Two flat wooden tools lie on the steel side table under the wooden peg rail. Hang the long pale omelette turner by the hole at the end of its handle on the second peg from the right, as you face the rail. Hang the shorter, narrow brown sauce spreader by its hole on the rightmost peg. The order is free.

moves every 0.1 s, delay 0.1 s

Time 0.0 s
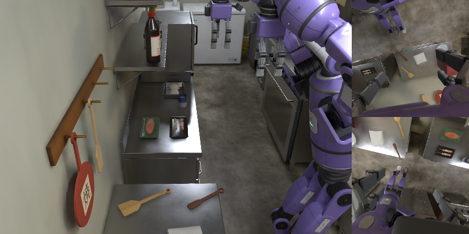C531 R544606578500600500501500600128e606572628 L568598489500600500499500400128e616577433

hold
R499504500e492509504 L498504500
R496512500500500499500e477527510 L496511500500500499500e494509499
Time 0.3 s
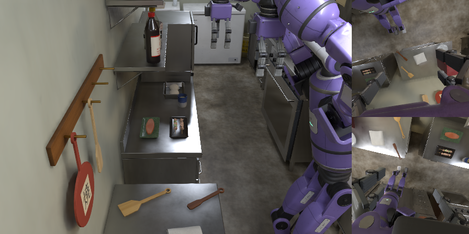C531 R544606578500600500501500600128e605574629 L568598489500600500499500400128e616578433

R494522501500500498500e466543513 L493520500500500498500e490517499
R495526501e464551513 L484535500500500495500e481527499
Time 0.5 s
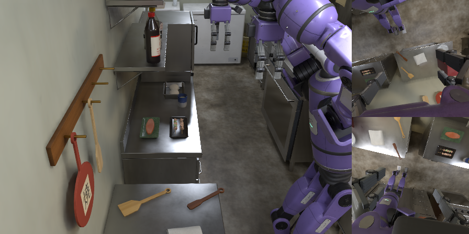C531 R543611578501600500501500600128e598583632 L567603489502600500499500400128e614581433

R498527501500500499500e473546511 L476549500500500492500e471535499
R501524500e487532507 L476552500500500492500e471536499
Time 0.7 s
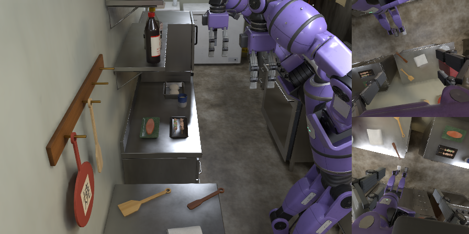C531 R542618578502600500501500600128e591594635 L561614489508600500499500400128e607589432

R502519499e495522503 L482543500500500494500e477532499
R504517499e497519502 L488536499500500496500e481530500
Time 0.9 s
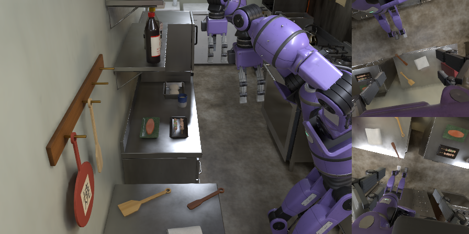C531 R542623578502600500501500600128e590599636 L557625489513599500499500400128e602596432

R503516500500500500500e498519501 L490534500500500496500e484529500
R501518500e498520501 L489535501500500496500e484530500
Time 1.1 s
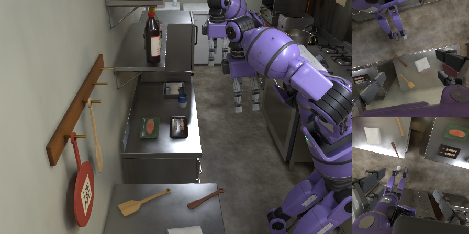C531 R543627578502600500501500600128e590603636 L555632489516599500499500400128e598603432

R501518500500500500500e499520502 L488534501500500496500e485529500
R501518500500500501500e500519502 L490533500500500496500e486528500
